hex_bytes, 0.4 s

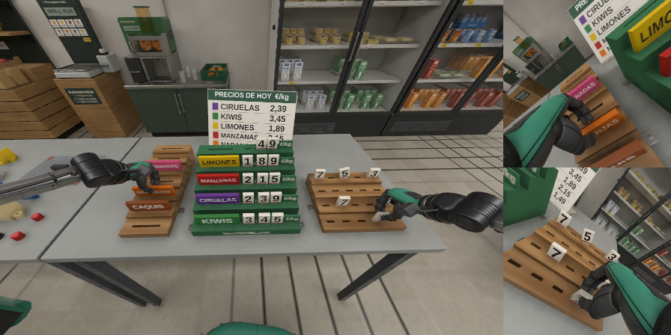R 413 478 311, -3 100 7, 0 -7 100, 7, tips 15 35 124, 24 57 126, 6 57 125, -9 40 62, -21 40 55. L -350 449 407, 1 100 8, 3 8 -100, 21, tips 14 -29 124, 24 -65 125, 7 -65 125, -10 -40 66, -21 -39 60. Base. Head 6 38. Camera 543, 0 67 74, 100 1 0

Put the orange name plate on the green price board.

8EB8996B7800800800FFF8008008008008008008008008007F580A7CB7F28147DB800800800800800800C61800800800800800800800800800800800800800800800800800800800800
